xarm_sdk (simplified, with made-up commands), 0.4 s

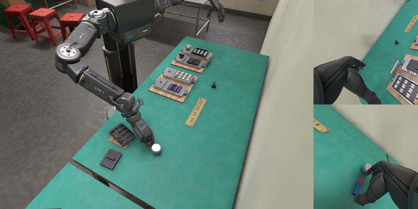R 597 -360 35, 0 0 -100, 100 7 0, 39, tips 13 4 105, 13 75 106, 5 37 63, -8 34 55, -18 33 50. L 328 464 265, 0 0 -100, -100 0 0, 81, tips 13 10 103, 18 -89 104, 3 -90 105, -11 -90 102, -24 -88 86. Base. Camera 985 -664 763, -50 48 -72, 69 73 0
right.set_servo_cartesian([596.7, -359.9, 34.9, 179.9, 0.1, 93.8])
right.set_gripper_position(412)
right.move_thumb(12.6, 4.2, 104.5)
right.move_index(13.1, 74.9, 105.8)
right.move_middle(5.2, 36.9, 62.7)
right.move_ring(-8.4, 33.9, 55.4)
right.move_little(-18.4, 33.1, 49.5)
left.set_servo_cartesian([327.9, 464.2, 264.5, 179.9, -0.1, -90.0])
left.set_gripper_position(850)
left.move_thumb(12.7, 10.4, 103.3)
left.move_index(17.7, -89.1, 104.2)
left.move_middle(3.4, -89.5, 105.2)
left.move_ring(-10.5, -90.1, 102.1)
left.move_little(-23.7, -87.9, 85.7)
base.move(0.0, 0.0, 0.0)

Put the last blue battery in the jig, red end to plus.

right.set_servo_cartesian([596.9, -359.0, 27.8, 179.8, 0.2, 93.8])
right.set_gripper_position(413)
right.move_thumb(12.5, 4.3, 104.5)
right.move_index(13.2, 75.3, 105.8)
right.move_middle(5.2, 36.9, 62.8)
right.move_ring(-8.4, 33.8, 55.1)
right.move_little(-18.0, 33.2, 49.0)
left.set_servo_cartesian([327.7, 464.5, 264.4, 179.9, -0.1, -90.0])
base.move(0.2, -0.1, 0.0)
